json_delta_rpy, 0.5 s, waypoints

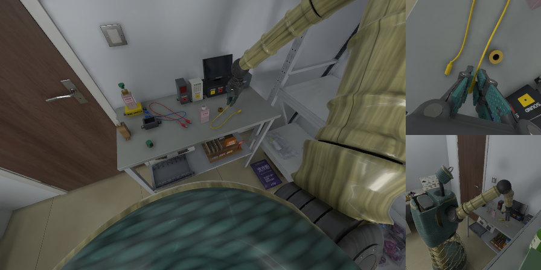R 713 -435 67, 14 -5 -99, 84 53 9, 11. Base. Head -20 52. Camera 121 -29 614, 58 -21 -79, -34 -94 0

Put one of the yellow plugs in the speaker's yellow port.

{"arm": {"position": {"x": 40.4, "y": 88.0, "z": 25.2}, "rotation": {"roll": -11.7, "pitch": -7.7, "yaw": 31.5}, "grip": 0.00}, "head": {"pan": 0.1, "tilt": -0.1}}
